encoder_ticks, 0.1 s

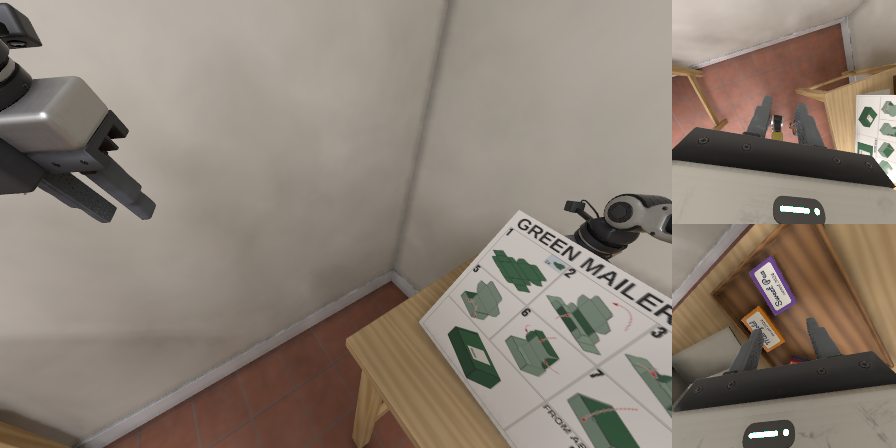R joints 85 69 -106 70 101 -56 -9, 492 -497 75, 23 7 -97, 13 -99 -4, 61. L joints 128 63 -91 128 107 -93 67, 356 213 370, 33 -7 -94, 0 -100 7, 34. Torso joints 419. Base. Camera 126 -3 524, 78 -3 -62, -4 -100 0
3012,2835,842,2846,3192,1409,1943,61,3499,2766,1008,3502,3267,989,2807,34,419,0,0,2048

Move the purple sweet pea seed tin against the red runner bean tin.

2970,2771,898,2753,3258,1448,1741,61,3498,2767,1007,3503,3266,990,2807,34,419,0,0,2048
